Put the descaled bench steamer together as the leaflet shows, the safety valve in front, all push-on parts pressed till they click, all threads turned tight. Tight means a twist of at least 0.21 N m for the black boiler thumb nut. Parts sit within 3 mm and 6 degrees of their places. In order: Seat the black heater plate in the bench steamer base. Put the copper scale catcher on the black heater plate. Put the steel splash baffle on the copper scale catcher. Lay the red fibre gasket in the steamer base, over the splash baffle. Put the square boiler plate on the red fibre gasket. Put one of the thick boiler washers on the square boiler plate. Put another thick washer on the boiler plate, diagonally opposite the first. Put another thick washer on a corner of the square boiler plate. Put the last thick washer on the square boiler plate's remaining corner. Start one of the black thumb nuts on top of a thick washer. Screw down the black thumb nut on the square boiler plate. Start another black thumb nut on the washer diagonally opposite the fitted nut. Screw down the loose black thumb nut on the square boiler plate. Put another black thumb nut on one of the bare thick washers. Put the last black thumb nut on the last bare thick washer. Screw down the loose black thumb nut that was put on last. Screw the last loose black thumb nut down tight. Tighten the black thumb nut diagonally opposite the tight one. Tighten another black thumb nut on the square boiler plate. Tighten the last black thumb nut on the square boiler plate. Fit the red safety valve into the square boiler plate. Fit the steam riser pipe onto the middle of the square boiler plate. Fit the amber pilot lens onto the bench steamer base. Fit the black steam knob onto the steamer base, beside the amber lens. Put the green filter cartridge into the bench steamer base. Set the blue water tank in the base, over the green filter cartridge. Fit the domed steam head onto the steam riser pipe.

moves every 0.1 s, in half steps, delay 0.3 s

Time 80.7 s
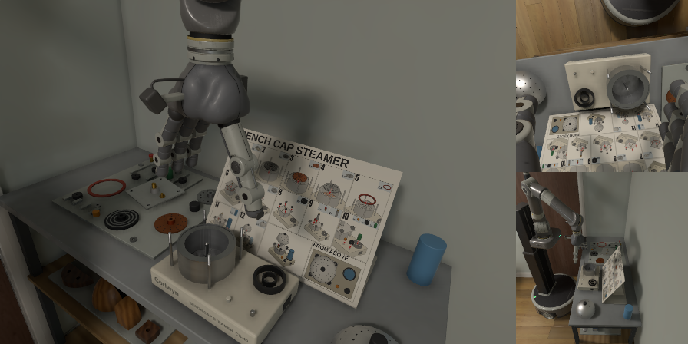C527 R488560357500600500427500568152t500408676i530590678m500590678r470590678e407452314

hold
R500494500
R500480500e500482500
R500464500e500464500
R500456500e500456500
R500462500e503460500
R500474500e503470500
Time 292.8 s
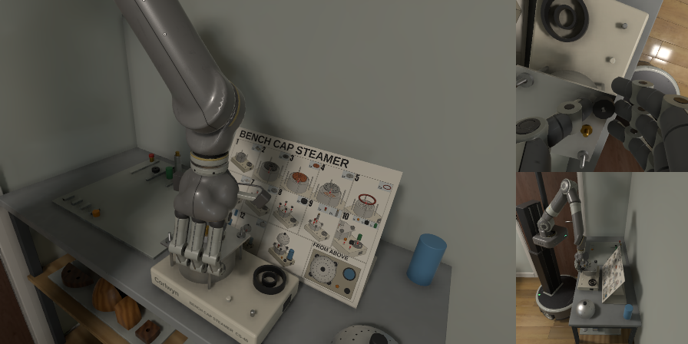C527 R486601362499600500468500405028t500475676i530521678m500526679r470520677e424457376

Rm500499500
hold
R500496497500478500500i500501500
R498490496500436500500
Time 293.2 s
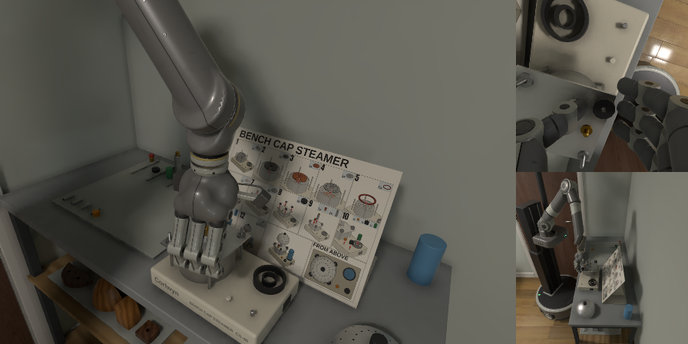C527 R486601362499600500468500405035t500470676i530527678m500529679r470527678e424457376

R498486496500406500500
R500486497500398500500
R502492501500398500500
R502498501500398500500
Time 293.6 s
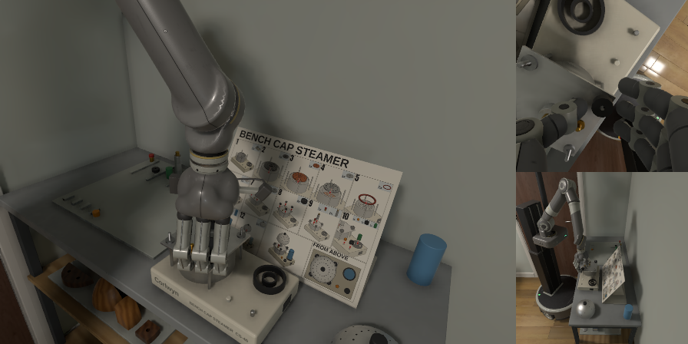C527 R486599362499600500510500400035t500470676i530528678m500528678r470527678e425453371

R503500500502398501500
R500498500502398501500
R500498500500398500500
R500500500500398500500
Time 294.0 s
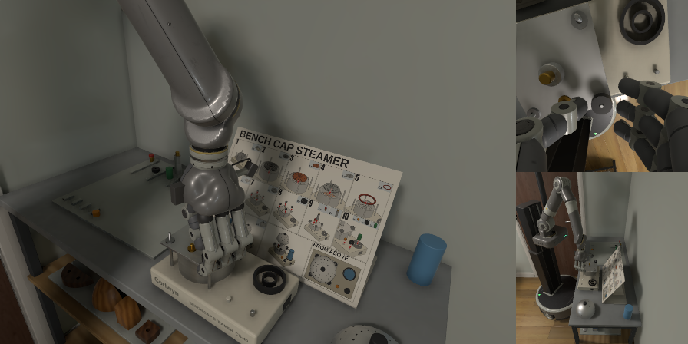C527 R486598362499600500577500437035t500470676i530528678m500528678r470527678e427450361

R499502502502398501500
R500504500502398501500
R500508500500398500500
R500514503500400500500
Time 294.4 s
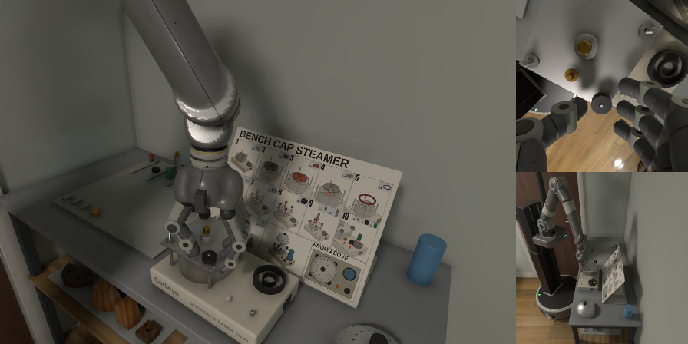C527 R486598362500600500599500510035t500470676i530528678m500528678r470527678e430449354

R499512502502422501500
R500506500502464501500
R500500500500492500500
R500500500
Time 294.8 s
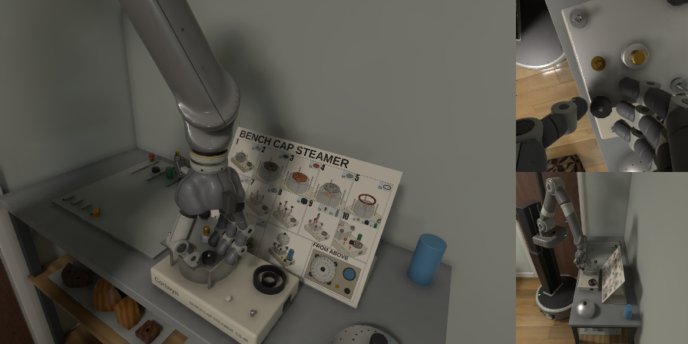C527 R486601362499600500568501573035t500470676i530528678m500528678r470527678e434449348

hold
Rt500505500i500496501m500494500r500495500
hold
Rt500505500i500495500m500494500r500495500
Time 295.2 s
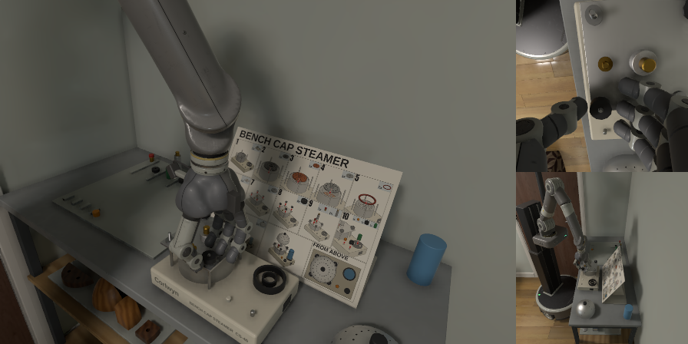C527 R486601362499600500566501575035t500470676i530528678m500528678r470527678e434449348

Rt500503499i500498499m500498499r500498499
Rt500510496i500495498m500495498r500495498
Rt500517493i500492497m500492497r500492497
R500500500500524500500t500519492i500491497m500490496r500492497
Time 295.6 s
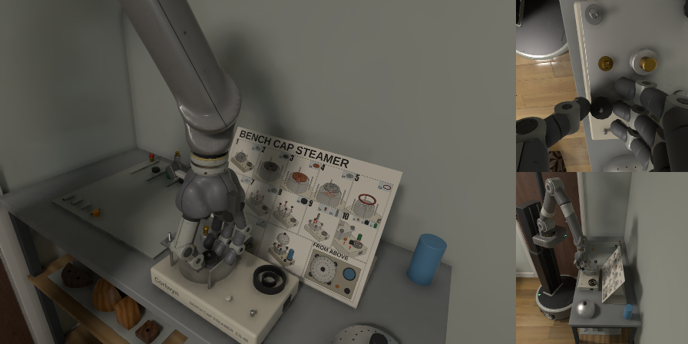C527 R486601362499600500566501575026t500474676i530523678m500523678r470522678e434449348

R498498499501566498500t500518493m500489496r500494498
R500498500500594497500t500517494i500496499m500487496r500496499
R502498501500602500500t500515495m500486496e484504539
R502498501500604500500t500514495
